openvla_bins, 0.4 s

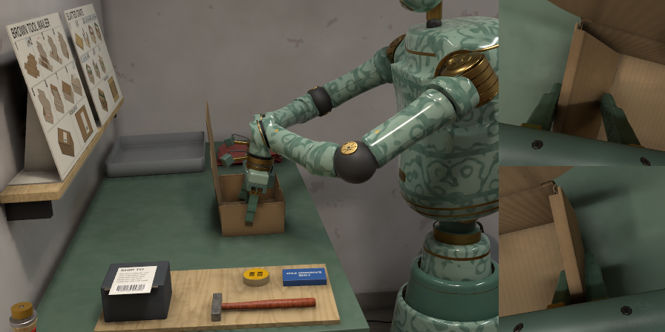R -19 80 1945, -32 92 25, -5 -28 96, 9. L -1 119 1707, -19 95 25, -7 -27 96, 49. Base. Camera 641, -5 -96 -28

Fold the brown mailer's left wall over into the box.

128 128 128 128 128 128 0 123 141 119 125 118 161 69 128 128 128
